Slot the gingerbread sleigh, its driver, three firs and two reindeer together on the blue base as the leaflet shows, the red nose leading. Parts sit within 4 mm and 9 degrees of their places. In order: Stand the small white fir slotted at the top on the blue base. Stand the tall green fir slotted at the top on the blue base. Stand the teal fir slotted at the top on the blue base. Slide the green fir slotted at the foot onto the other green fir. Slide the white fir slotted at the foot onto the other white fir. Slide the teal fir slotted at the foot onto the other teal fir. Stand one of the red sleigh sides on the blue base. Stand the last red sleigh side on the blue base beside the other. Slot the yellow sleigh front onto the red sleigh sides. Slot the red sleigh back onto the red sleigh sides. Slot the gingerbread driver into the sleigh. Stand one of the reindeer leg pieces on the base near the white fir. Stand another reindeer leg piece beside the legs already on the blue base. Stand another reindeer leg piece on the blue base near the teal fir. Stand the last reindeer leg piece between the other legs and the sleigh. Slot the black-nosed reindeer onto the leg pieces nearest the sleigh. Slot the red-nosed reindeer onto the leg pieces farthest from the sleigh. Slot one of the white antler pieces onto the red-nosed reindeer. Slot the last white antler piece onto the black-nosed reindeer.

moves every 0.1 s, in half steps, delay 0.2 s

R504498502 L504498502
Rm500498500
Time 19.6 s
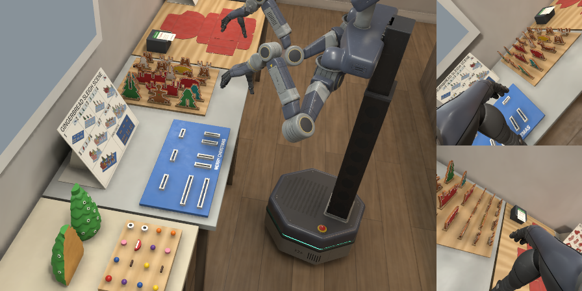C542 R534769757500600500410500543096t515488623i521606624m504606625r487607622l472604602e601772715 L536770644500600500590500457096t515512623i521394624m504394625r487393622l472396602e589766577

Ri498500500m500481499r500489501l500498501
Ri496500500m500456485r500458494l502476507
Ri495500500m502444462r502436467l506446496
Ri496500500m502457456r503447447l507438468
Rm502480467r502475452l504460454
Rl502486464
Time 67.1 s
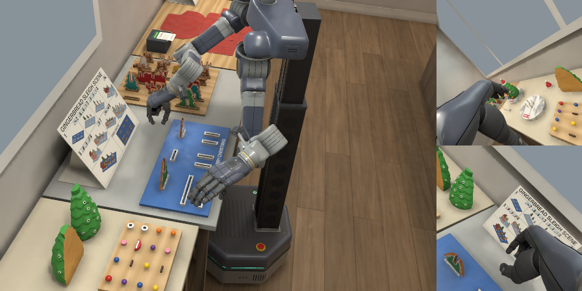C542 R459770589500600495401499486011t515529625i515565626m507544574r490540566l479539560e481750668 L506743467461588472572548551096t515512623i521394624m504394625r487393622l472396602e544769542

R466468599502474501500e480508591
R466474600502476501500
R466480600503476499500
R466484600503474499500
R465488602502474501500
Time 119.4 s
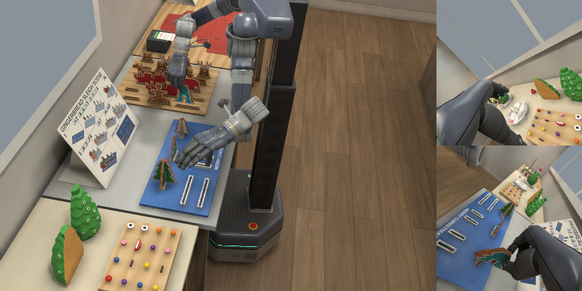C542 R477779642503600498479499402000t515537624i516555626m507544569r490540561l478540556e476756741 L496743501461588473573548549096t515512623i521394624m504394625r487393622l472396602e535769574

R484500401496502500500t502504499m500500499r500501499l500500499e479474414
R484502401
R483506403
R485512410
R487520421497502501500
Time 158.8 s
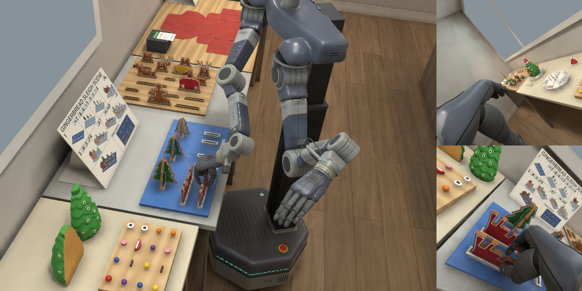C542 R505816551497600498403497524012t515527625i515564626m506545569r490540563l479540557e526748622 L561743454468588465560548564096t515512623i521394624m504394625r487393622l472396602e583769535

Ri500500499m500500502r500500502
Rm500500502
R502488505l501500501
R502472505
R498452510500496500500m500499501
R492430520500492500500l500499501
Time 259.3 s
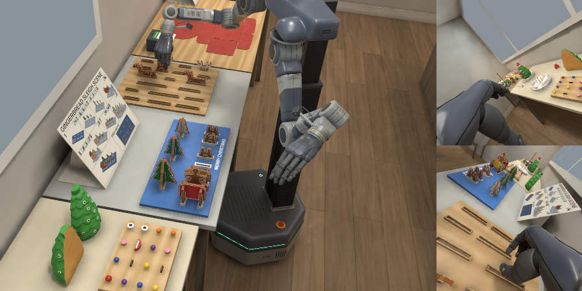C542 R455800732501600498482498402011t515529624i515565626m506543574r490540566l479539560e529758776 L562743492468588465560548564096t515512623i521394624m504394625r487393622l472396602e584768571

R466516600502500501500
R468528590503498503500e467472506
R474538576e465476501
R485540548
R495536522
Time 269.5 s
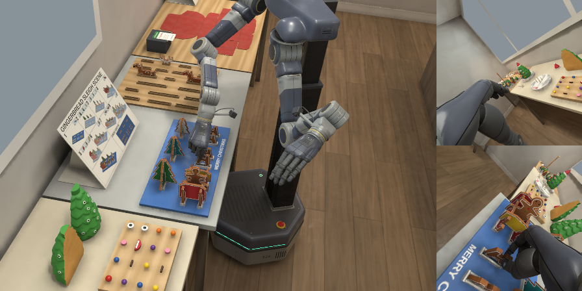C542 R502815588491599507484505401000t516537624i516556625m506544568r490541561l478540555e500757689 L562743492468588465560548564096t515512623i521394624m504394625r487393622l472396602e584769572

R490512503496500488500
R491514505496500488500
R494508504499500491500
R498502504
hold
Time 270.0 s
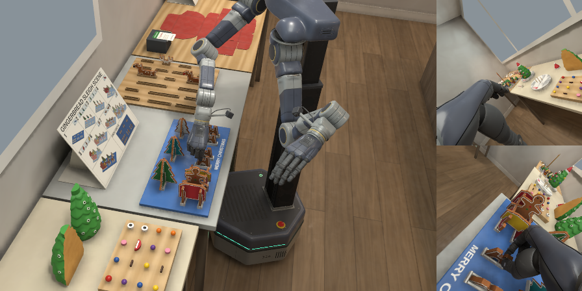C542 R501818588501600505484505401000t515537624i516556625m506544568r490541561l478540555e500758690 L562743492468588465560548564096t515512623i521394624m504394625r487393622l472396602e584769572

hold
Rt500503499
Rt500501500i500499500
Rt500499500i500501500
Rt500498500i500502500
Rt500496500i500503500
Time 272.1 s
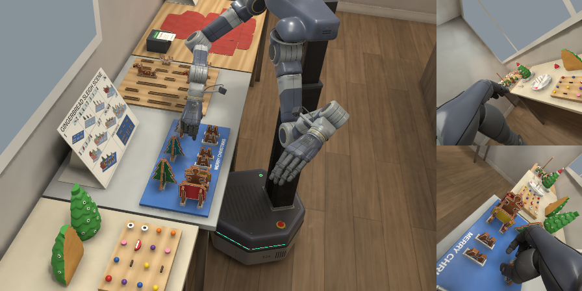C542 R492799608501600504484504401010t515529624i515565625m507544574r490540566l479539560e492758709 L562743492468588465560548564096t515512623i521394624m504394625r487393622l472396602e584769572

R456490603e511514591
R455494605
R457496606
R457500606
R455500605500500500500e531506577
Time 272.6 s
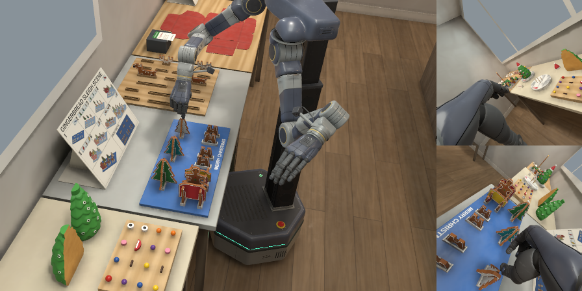C542 R480796636500600503484503401010t515529624i515565625m507544574r490540566l479539560e497763734 L562743492468588465560548564096t515512623i521394624m504394625r487393622l472396602e584769572

R455500605e533502574
R458500604500500500500e534500566
R456500603e535498557
R456498603500500500500e533494552
R455498605e531492547
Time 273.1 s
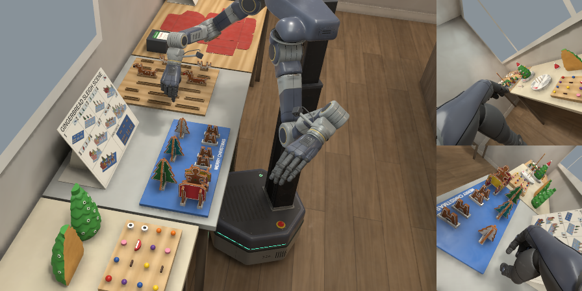C542 R468797664500600502484502401010t515529624i515565625m507544574r490540566l479539560e507764753 L562743492468588465560548564096t515512623i521394624m504394625r487393622l472396602e584769571

R455500605e528490542
R456500603500500500500e524488538
R456500603e519486534
R456500603e514486529
R458500604498500499500e509482525
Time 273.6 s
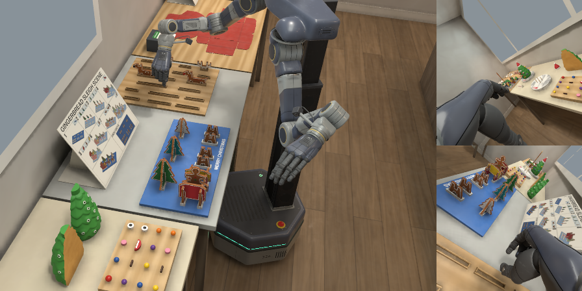C542 R456797692500600502484502401010t515529624i515565625m507544574r490540566l479539560e515762765 L562743492468588465560548564096t515512623i521394624m504394625r487393622l472396602e584769572

R456498603e504480523
R456498603e496478520
R455500605e491476518
R456502603e486472514
R457508601e481472510
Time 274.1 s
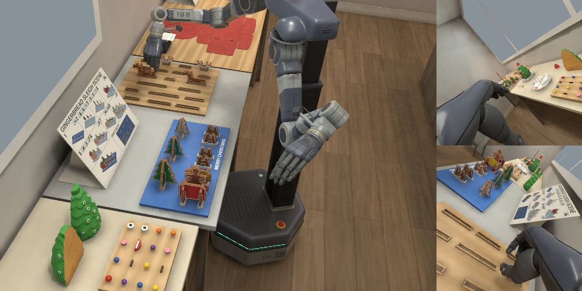C542 R443797720500600500484500401010t515529624i515565625m507544574r490540566l479539560e515756771 L562743492468588465560548564096t515512623i521394624m504394625r487393622l472396602e584769571

R458516599500500500500e476472505
R461528590e473476498
R468538578e471480491
R482542551e479492487
R493536523e489500489
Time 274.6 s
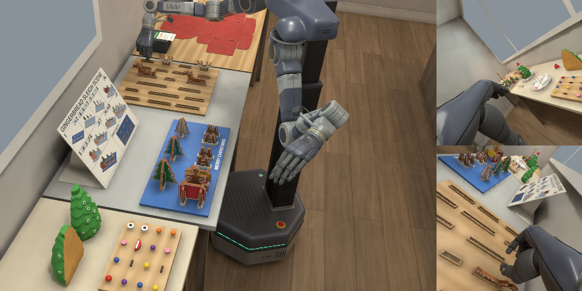C542 R432803745501600500484500401010t515529624i515565625m507544574r490540566l479539560e508749771 L562742492468588465560548564096t515512623i521394624m504394625r487393622l472396602e584768571

R499522508
R501506503499500502500
hold
hold
hold
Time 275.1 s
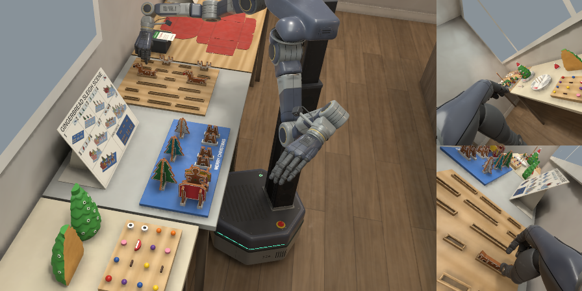C542 R431808748500600500484499401010t515529624i515565625m507544574r490540566l479539560e507750770 L562743492468588465560548564096t515512623i521394624m504394625r487393622l472396602e584769571

hold
R503500499
R503500497
R503500499
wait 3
R502514501
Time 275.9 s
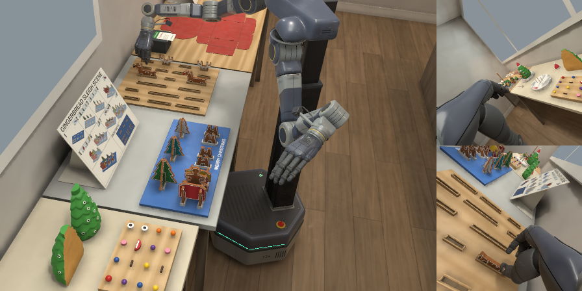C542 R431808748500600500484500401010t515529624i515565625m507544574r490540566l479539560e507750770 L562743492468588465560548564096t515512623i521394624m504394625r487393622l472396602e584769571

R502532501
R500550500
R500558500
R503552499
R504538502
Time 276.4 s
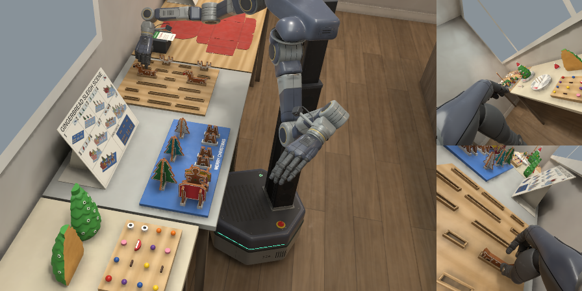C542 R431818748500600499484499401010t515529624i515565625m507544574r490540566l479539560e505752766 L562743492468588465560548564096t515512623i521394624m504394625r487393622l472396602e584769571

R503520503
hold
hold
R502498501501502498500t500504500i500496500
Rt500505500i500495500
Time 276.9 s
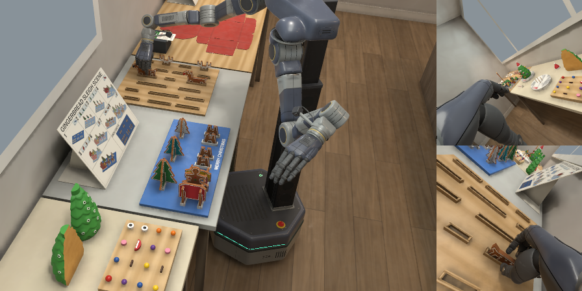C542 R431823748500600500484500401010t515529624i515565625m507544574r490540566l479539560e504753764 L562743492468588465560548564096t515512623i521394624m504394625r487393622l472396602e584769571

Rt500505500i500495500
Rt500505500i501494500
Rt500504500i501494500
R502500501t500504500i501494500
Rt500505500i500494500
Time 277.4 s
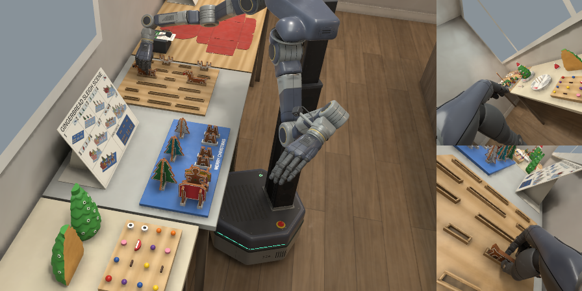C542 R431823748501600500483500401000t515536625i516557626m507544574r490540566l479539560e504753764 L562743492468588465560548564096t515512623i521394624m504394625r487393622l472396602e584769571

Rt500503499i500497499
R502498501t501505498i501495498m500500498r500500498l500500498
R500490500m500500497r500500497
R502478501i501496498m500500497l501500497
R502460501t500504499m500500497r500500497
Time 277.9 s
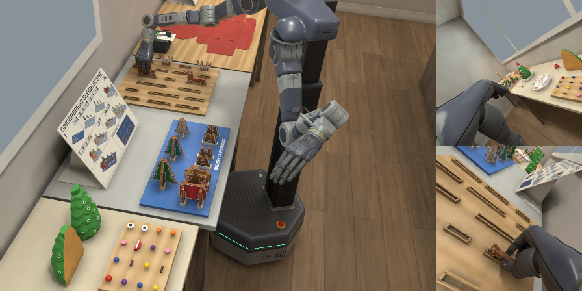C542 R431823748501600500483500401000t515537624i516555626m507544573r490540564l478539558e504753764 L562743492468588465560548564096t515512623i521394624m504394625r487393622l472396602e584769571

R502450501e509486521
R502452501m500500497r500501498l500501498
R502462501
R502478501
hold
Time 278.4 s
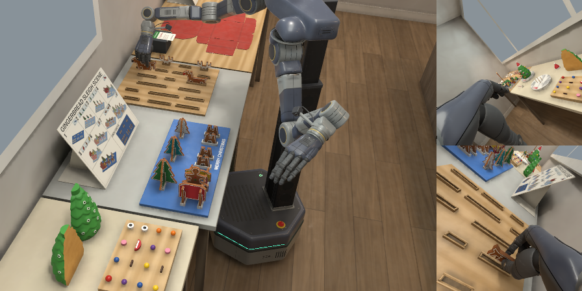C542 R431812748500600500483500402000t515537624i516555625m507544568r491541561l479540555e507751769 L562743492468588465560548564096t515512623i521394624m504394625r487393622l472396602e584769571

hold
hold
R502492501
R502484501
R502480501
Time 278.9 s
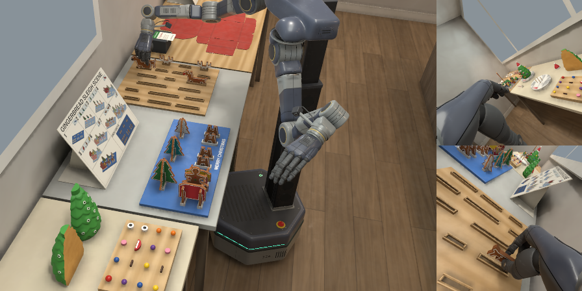C542 R431810748501600500483500401000t515537624i516555625m507544568r491541561l479540555e507750769 L562743492468588465560548564096t515512623i521394624m504394625r487393622l472396602e584769571

R502482501
hold
R502496501
hold
hold
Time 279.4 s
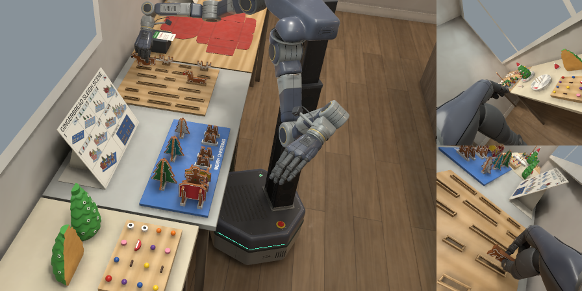C542 R431807748501600500483500401000t515537624i516555625m507544568r491541561l479540555e507750770 L562743492468588465560548564096t515512623i521394624m504394625r487393622l472396602e584769571

B497502500
B488509500
B477519500
B467528500
B459534500
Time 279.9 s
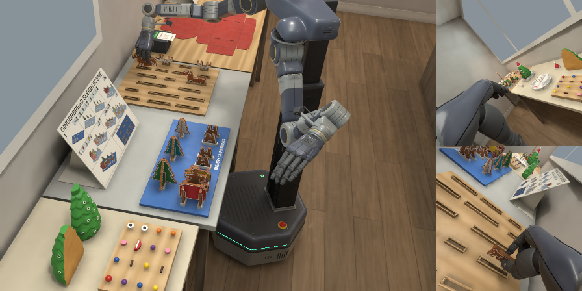C542 R435808746501600499483500401000t515537624i516555625m507544568r491541561l479540555e513750767 L566742490468588464561548564096t515512623i521394624m504394625r487393622l472396602e590769569

B456536500
Rt501504499 B458535500
B464530500
R492506503500500500500 B473523500
B484513500
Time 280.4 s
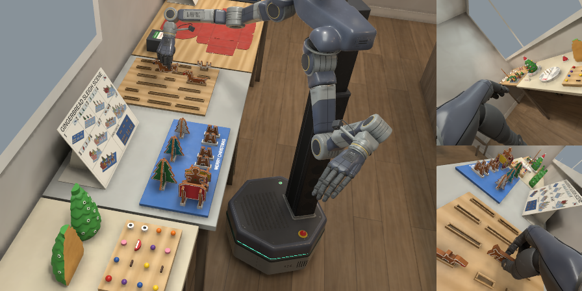C542 R463806731500600500483500401000t515537624i516555625m507544568r491541561l479540555e538750754 L594743475467588465560548564096t515512623i521394624m504394625r487393622l472396602e615769556

hold
hold
hold
hold
hold
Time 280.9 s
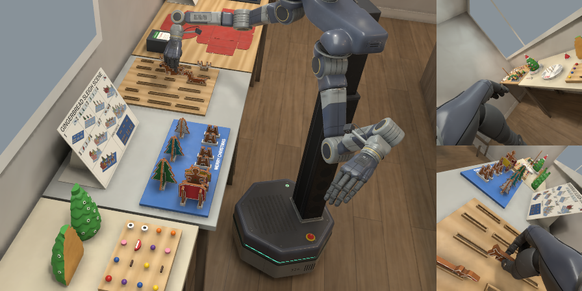C542 R466808730501600500483500401000t515537624i516555625m507544568r491541561l479540555e543750752 L596742474468588465560548564096t515512623i521394624m504394625r487393622l472396602e620769553

hold
hold
hold
hold
hold
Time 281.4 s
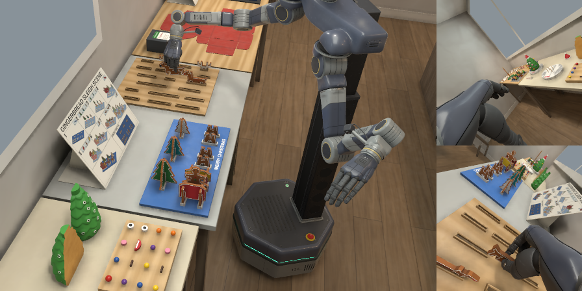C542 R467807729500600500483500401000t515537624i516555625m507544568r491541561l479540555e543750752 L598743473468588465560548564096t515512623i521394624m504394625r487393622l472396602e620769553

R505484493500506500500
R509470482499512502500
R516466455501520503500
R523470427501526503500
R529478408501530503500e545536501
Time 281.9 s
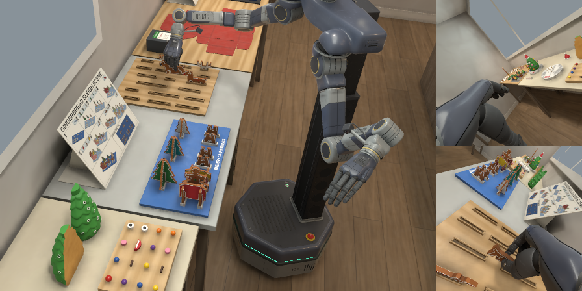C542 R468802725499600501474500403000t515537624i516555625m507544568r491541561l479540555e548752754 L598742474468588465560548564096t515512623i521394624m504394625r487393622l472396602e620769553

R530488400501534503500e539536494
R529494395501536503500e532536485
R532496394501536503500t502505498i500497499
R532498394500534504500
R532498394500534504500
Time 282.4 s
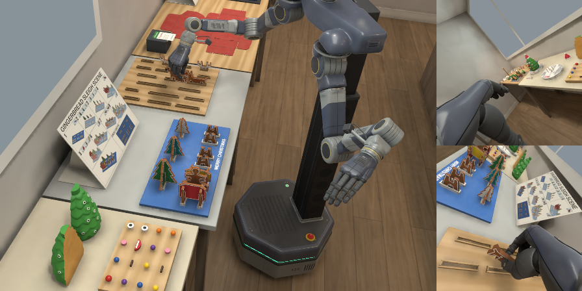C542 R476799698498600503446501416000t515537624i516555625m507544568r491541561l479540555e557762751 L598743474468588465560548564096t515512623i521394624m504394625r487393622l472396602e620769553

R531498396501534503500
R529498395501536503500t501503499i501496499e482524454
R529500395501536503500
R531500398501536503500
R531498398502536501500
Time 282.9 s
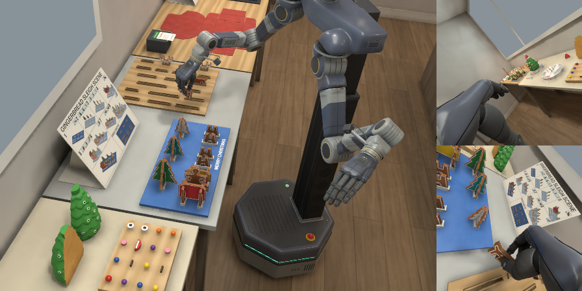C542 R483799668496600505422500438000t516537624i516556626m507544568r491541561l479540555e555770738 L598743473468588465560548564096t515512623i521394624m504394625r487393622l472396602e620769553

R531498398504536502500e445502424
R529500397504536502500e441492418
R529500397501534503500e441486405
R529498397501534503500e448480395
R531498398504534502500e454474384
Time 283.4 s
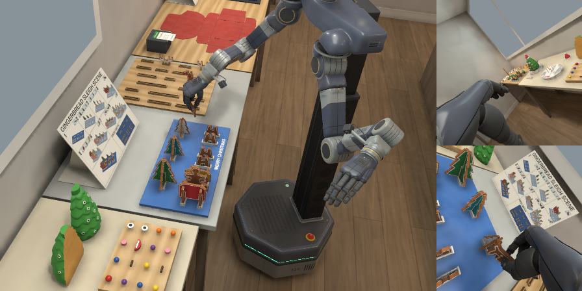C542 R491799640497600509406501466000t516537624i517556626m507544568r491541561l479540555e541771716 L598743473468588465560548564096t515512623i521394624m504394625r487393622l472396602e620769553

R531498396502534501500t499504499e464466375
R532500394502534501500e477462370
R532500394502534501500e492456365
R531502396502534501500
R530510404502532501500
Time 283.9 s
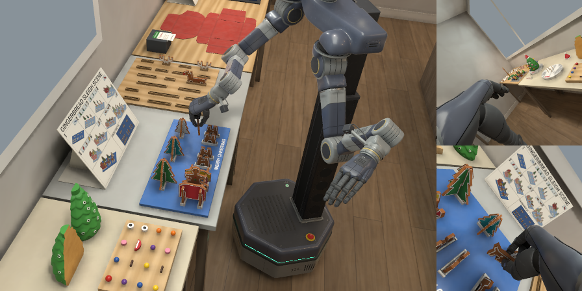C542 R499800611501599513400501499000t515537624i517556626m507544568r491541561l479540555e533761683 L598743473468588465560548564096t515512623i521394624m504394625r487393622l472396602e620769553

R528518416502530501500
R521524444502522501500
R512526470500514500500
R503516493
hold
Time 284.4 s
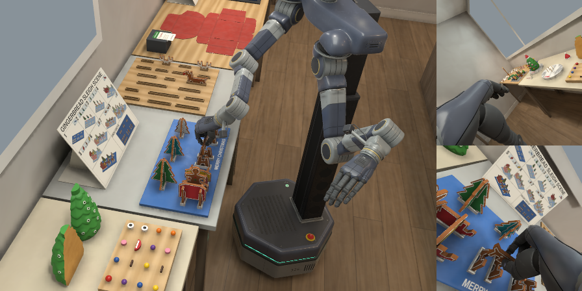C542 R505805592504599515403500523000t515537624i517556626m507544568r491541561l479540555e542751657 L598743473468588465560548564096t515512623i521394624m504394625r487393622l472396602e620769553

R500500504
R503500503500500500500t501503500
hold
hold
R501502503502500505500
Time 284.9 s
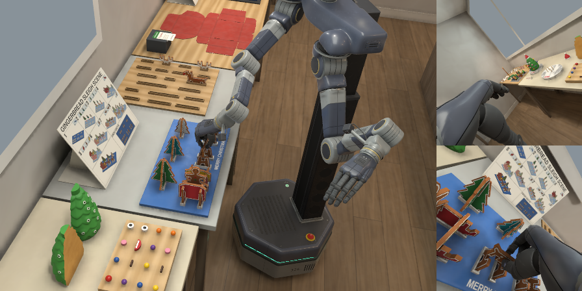C542 R505806592504599515403501524000t515537624i517556626m507544568r491541561l479540555e542751656 L598743473468588465560548564096t515512623i521394624m504394625r487393622l472396602e620769553

R504504502504500510500
R504508502506500511500
R504510502506500511500
R504516502
R504524502
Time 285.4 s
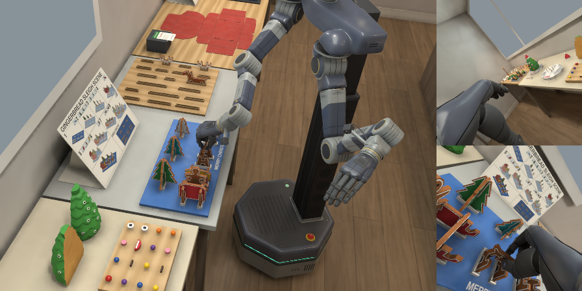C542 R505808592496598519403492524000t515537625i517556626m507544568r491541561l479540555e545750654 L598743473468588465560548564096t515512623i521394624m504394625r487393622l472396602e620769553

R500528504
R501528503
R503526503t501504499
R503522503
R503514503
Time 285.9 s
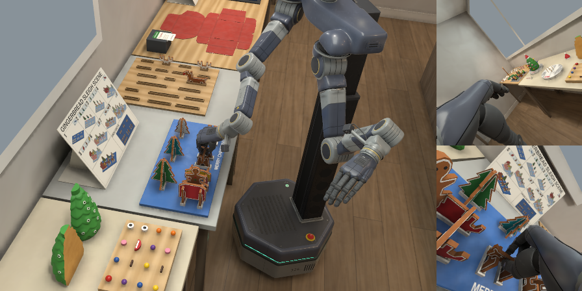C542 R505815592496598519403491524000t515537625i517556626m507544568r491541561l479540555e548751652 L598743473468588465560548564096t515512623i521394624m504394625r487393622l472396602e620769553

hold
hold
Rt501502499i500497499
Rt500501500i500499500
Rt500499500i500501500
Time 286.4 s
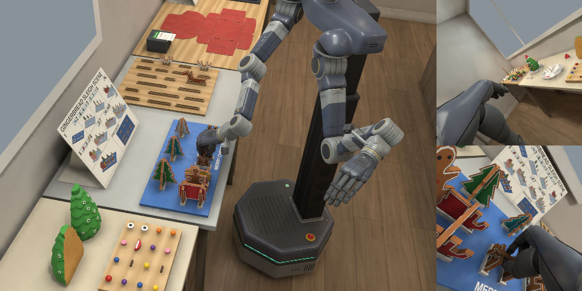C542 R505817592496598519403491523000t515537624i516556626m507544568r491541561l479540555e548752652 L598743473468588465560548564096t515512623i521394624m504394625r487393622l472396602e620769553

Rt500498500i500502500
Rt500496500i500503500
Rt500495500i499504500
Rt500493500i499507500m500500502r500500502l500500502
Rm500499503r500499503l500499503
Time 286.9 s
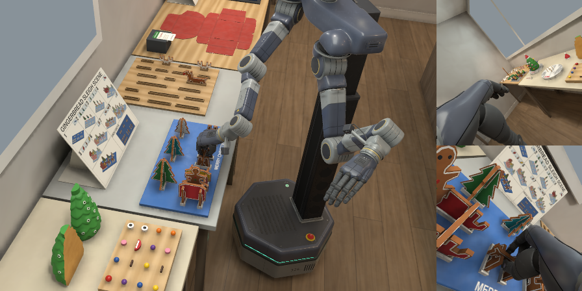C542 R505817592496598519403491523004t515533624i516560626m507544568r491541561l479540555e548752652 L598743473468588465560548564096t515512623i521394624m504394625r487393622l472396602e620769553

Rm500500505l500498503
Rm500499503r499500502l500499503
R501496503m500500502r499500502
R501482503m500500502
R501464503
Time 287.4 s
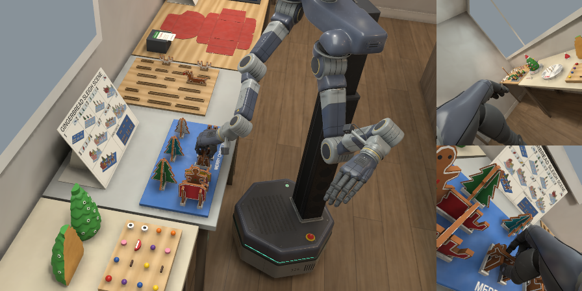C542 R505817592496598519403491523010t515529624i515565626m507543573r490540565l478539559e548752652 L598743473468588465560548564096t515512623i521394624m504394625r487393622l472396602e620769553

R501440503499498502500r500500501
R501424509500496500500e468492521
R498438532498488499500e456510549
R496460559498480499500
R495474576498476499500
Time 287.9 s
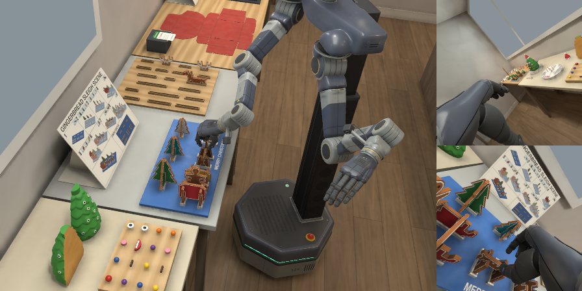C542 R505802594494598518402491519011t515529624i515565626m507543574r490540566l478539560e541752659 L598743473468588465560548564096t515512623i521394624m504394625r487393622l472396602e620769553

R495484591498472499500
R495490602497470497500e481550626
R496496606497468497500e496546632
R494498605496466498500e515542633
R493498607497468497500e533536632
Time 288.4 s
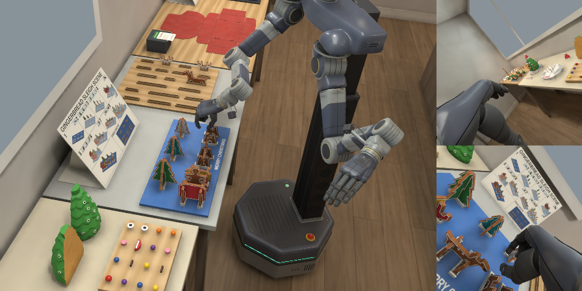C542 R503798618492599514401493493011t515529624i515565626m507543574r490540566l478539560e535765691 L598743473468588465560548564096t515512623i521394624m504394625r487393622l472396602e620769553

R493498607497468497500e548532627
R495500608497468497500e580538612
R492500609499468497500e617550584
R491498607499470497500e638550547
R492500605499470497500e637542513
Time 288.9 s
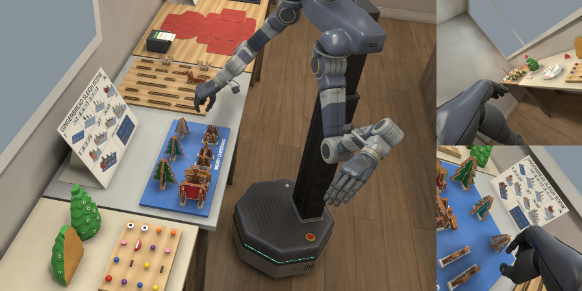C542 R501798647491599508407494462011t515529624i515565626m507543574r490540566l478539560e554777723 L598743474468588465560548564096t515512623i521394624m504394625r487393622l472396602e620769553

R491500607499468497500e623532485
R488498610499468497500e587518483
R487498611499468497500
R492502611502466496500
R492502611502466496500
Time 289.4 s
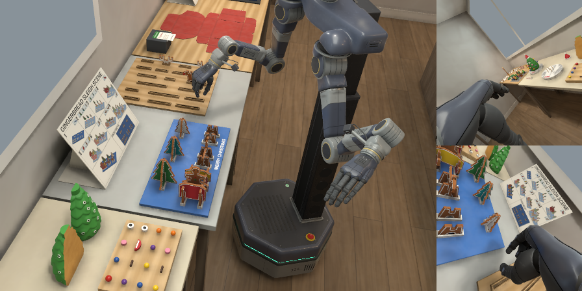C542 R498798674492600503422495437011t515529624i515565626m507543574r490540566l478539560e581784723 L598743473468588465560548564096t515512623i521394624m504394625r487393622l472396602e620769553

R492500609500466496500
R493500607498468495500
R494500605500468496500
R494500605500466496500
R492502605500466496500e476454564
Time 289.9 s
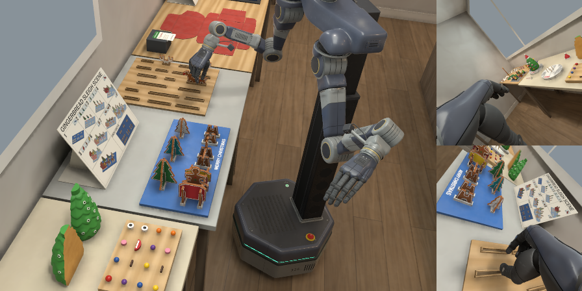C542 R496798703495600501445498417011t515529624i515565626m507543574r490540566l478539560e580776741 L598743473468588465560548564096t515512623i521394624m504394625r487393622l472396602e620769553

R492506605500468496500e474452559
R493512603499468497500
R493524592501470498500
R494534573502474496500
R498536547502480496500
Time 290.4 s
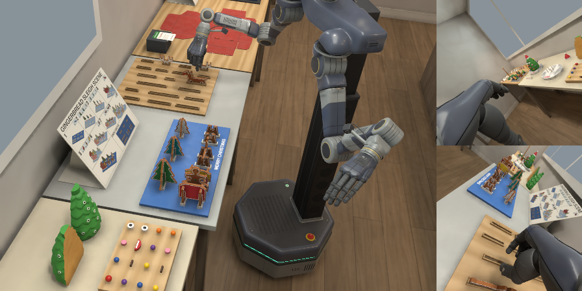C542 R494803733499600499475499403011t515529624i515565626m507543574r490540566l478539560e573765754 L598743474468588465560548564096t515512623i521394624m504394625r487393622l472396602e620769553

R500530522501486498500
R501518507
R504504502502498501500
hold
R502500501
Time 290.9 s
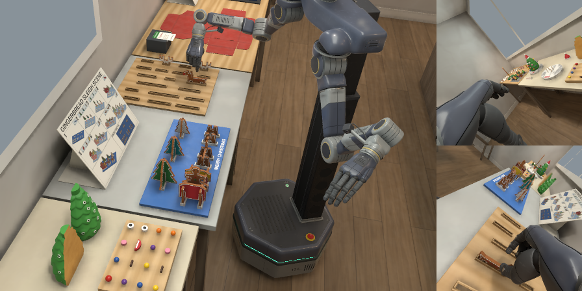C542 R493808737500600500483500401011t515529624i515565626m507543574r490540566l478539560e569762756 L598743474468588465560548564096t515512623i521394624m504394625r487393622l472396602e620769553

R502504501
R502518501
R503534499
R501550498
R502556501e499508491
